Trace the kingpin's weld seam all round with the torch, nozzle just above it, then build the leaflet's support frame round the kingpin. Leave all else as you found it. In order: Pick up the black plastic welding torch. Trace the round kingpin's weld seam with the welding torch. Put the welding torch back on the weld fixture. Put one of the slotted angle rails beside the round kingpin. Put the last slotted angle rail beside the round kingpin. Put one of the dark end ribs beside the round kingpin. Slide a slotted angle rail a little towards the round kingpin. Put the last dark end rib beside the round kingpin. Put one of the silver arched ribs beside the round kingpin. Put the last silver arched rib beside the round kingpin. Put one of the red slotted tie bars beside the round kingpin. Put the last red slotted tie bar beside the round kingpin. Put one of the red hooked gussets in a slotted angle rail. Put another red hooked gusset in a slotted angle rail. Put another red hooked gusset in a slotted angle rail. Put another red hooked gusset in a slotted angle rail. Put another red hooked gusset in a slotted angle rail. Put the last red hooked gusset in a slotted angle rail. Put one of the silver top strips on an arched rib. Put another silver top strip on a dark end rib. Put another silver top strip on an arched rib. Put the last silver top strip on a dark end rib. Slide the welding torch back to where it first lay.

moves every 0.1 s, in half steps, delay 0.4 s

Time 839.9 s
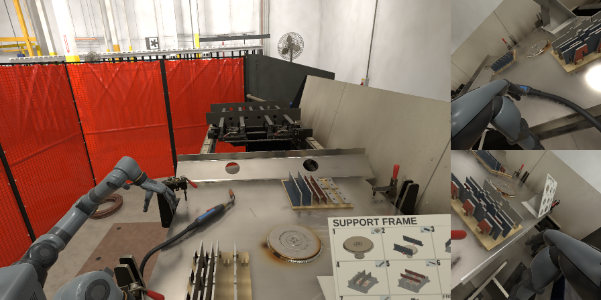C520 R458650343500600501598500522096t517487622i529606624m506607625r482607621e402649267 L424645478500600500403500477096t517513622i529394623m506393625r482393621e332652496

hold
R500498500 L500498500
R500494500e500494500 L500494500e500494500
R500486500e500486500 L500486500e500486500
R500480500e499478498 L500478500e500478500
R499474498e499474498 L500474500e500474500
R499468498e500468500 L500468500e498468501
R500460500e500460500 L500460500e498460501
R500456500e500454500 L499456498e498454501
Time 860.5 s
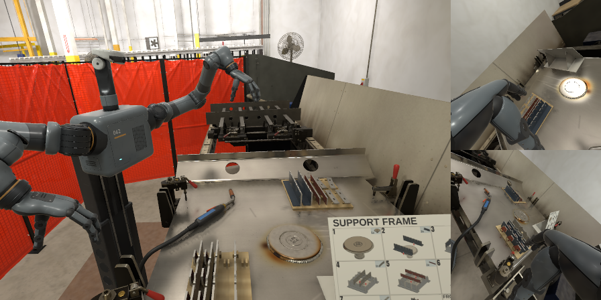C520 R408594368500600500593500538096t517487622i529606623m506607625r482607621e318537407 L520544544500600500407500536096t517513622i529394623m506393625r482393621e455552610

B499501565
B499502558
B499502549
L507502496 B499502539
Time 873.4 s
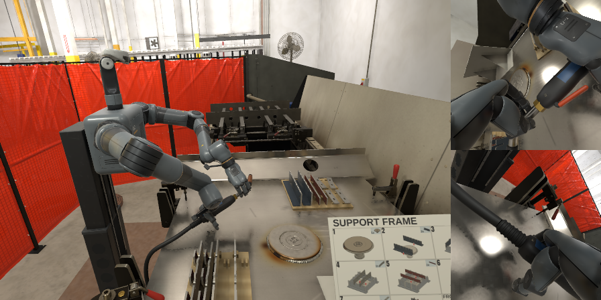C520 R479668478527595514452500588057t517510624i527584625m506584625r484584621e443559401 L512643497527591531454484587010t518471624i524443625m506444624r487447620e456577585

Ri499494501m500494502r501493501
Ri499488499m500488498r501488498
Ri499488498m500488497r501488498
Ri499488498m500488497r501488497
Ri499488497m500489496r501489496
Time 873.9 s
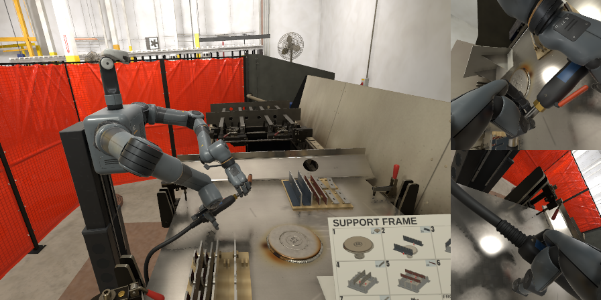C520 R479668478527595514452500588053t517510624i527580625m506580625r485580621e443559401 L512643497527591531454484587010t518471624i524443625m506444624r487447620e456577585

Ri499488496m500489495r501489496 Lt497470488i498521490m500506498
Ri499488496m500489495r501489495
Ri499489495m500490494r501490495
Ri499489495m500490494r501490494
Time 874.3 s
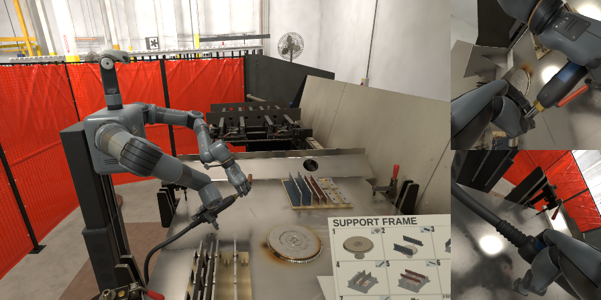C520 R479668478527595514452500588040t517510624i525566623m506567622r486566619e443559401 L512643497527591531454484587010t518471624i524443625m506444624r487447620e456577585

Ri499490494m500490493r501490494
Ri499490494m500491493r501491493
Ri499490494m500492494r501491493
Ri499491493m500492492r501492493
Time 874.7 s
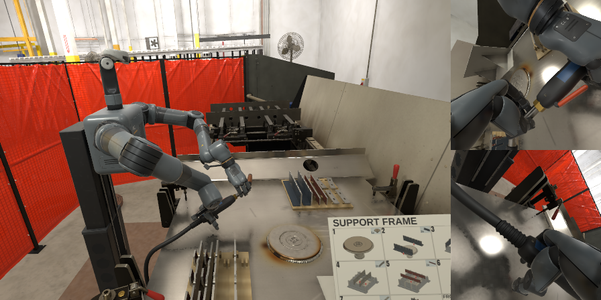C520 R478668478527595514452501588026t517510624i524552618m506553616r487552613e443559401 L512643496527591531454484587010t517470624i524443625m506444625r487446621e456577585

Ri499491493m500492492r501492492
Ri499491493m500493492r500493492
R502498499i499492492m500494491r500493492
Ri499492492m500494491r500494492
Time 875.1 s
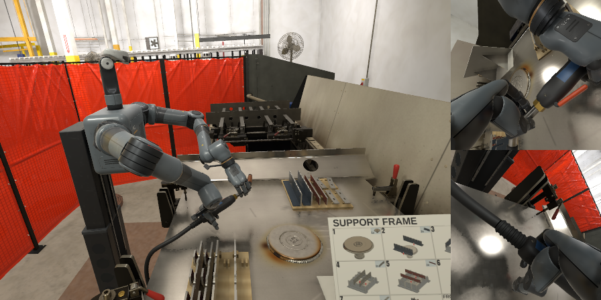C520 R478668478527595514452501588015t517510624i523541612m506542607r488541604e443559401 L512643496527591531454484587010t517470624i524443625m506444625r487446621e456577585

Ri499492492m500495491r500494492
Ri500493492m500495491r500494491
Ri500493492m500496491r500494491
hold
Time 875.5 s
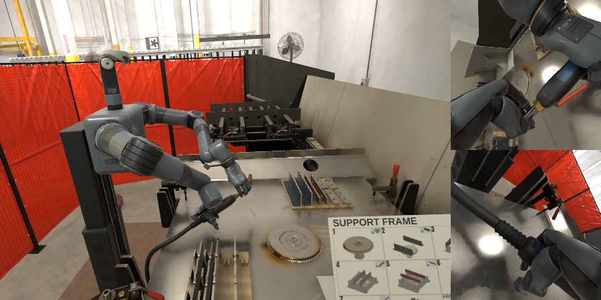C520 R478668478527595514452501588008t517509624i523535606m506533596r488535597e444559401 L513642496527591530454485587010t517470624i524443625m506443625r487446621e456577585

Ri500497495m500498493r500495491 Li498522489
Ri500495493m500496490
Rm500496491r500495491
Rr500495491
Ri500499496m500499494r500496491
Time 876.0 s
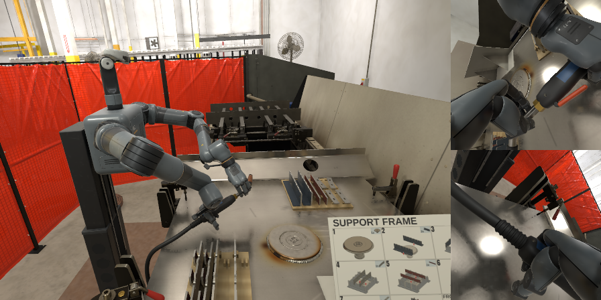C520 R478668478526596514451501587007t517507624i523533602m506529589r488533592e444559402 L513642496527591530454485587010t517470624i524443625m506443625r487446621e456577585

Rr500496491
Rr500496491
Ri500499498r500496491
hold
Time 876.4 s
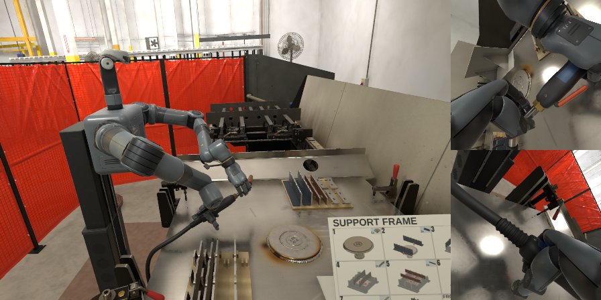C520 R478669478526596513451501587004t517508624i523531597m506528584r488532587e444559402 L513642496528591530454485587010t517470624i524443625m506444625r487446621e456577585

Ri500499498r500497491
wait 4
L501506510t498483495i499512495m500503499r500501500
Lt500498500i500501500m500501500r500501500
Lt500501500i500499500m500499500r500499500
Lt500501500i500499500m500498500r500498500
Lt500502499i500499499m500498499r500497500
Lt500503500i500498500m500497500r500498500
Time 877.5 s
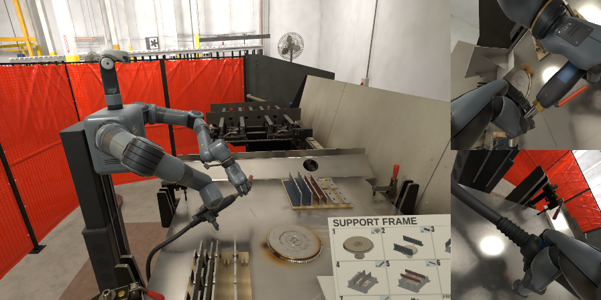C520 R479669478526596513451501587004t517509624i523531593m506528582r488532582e444559402 L513642496527591530454485588011t517471624i524443625m506444625r487446621e456577585

L498504504t500506499i501490499m500492499r499493499
Lt500509500i501486499m500486499r499486500
Lt500512500i502483500m500484500r498480499
Lt500507500i501489500r499487500
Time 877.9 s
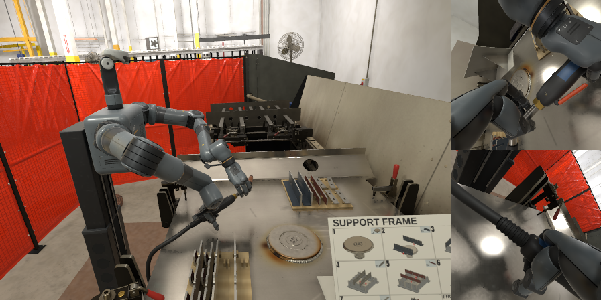C520 R478669478526596513451501587004t517509624i523530593m506528582r488531581e444559402 L513642497527591530454485587015t517472624i525441625m506441625r487443621e456577585

Lr499492500
Li500499500r500498500
hold
hold
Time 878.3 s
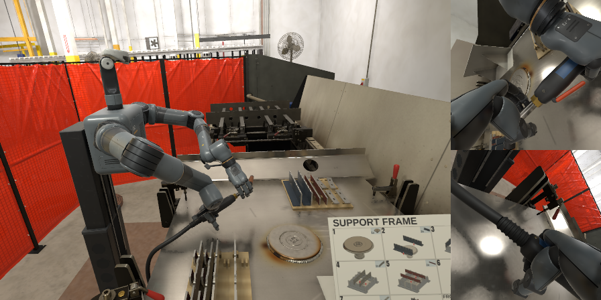C520 R479669478526596514452500588003t517509624i523530593m506527581r488531581e444559401 L513643497527591531454484587037t517481623i526427624m506428624r485429621e456577585

Lt500499500
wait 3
L496492498
L492478494
L488462489
L487446485
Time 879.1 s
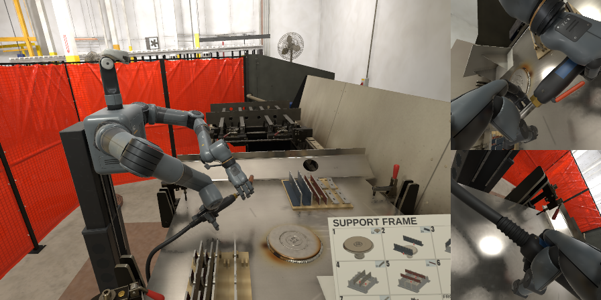C520 R479669478526595514452500588003t517509624i523530593m506527581r488531581e444559401 L513643497527591531454484587045t517484623i526422625m506423625r485422621e456577585

L497440490496500501500
L510446502486498502500
L528456518474496503500
L544462531467494504500
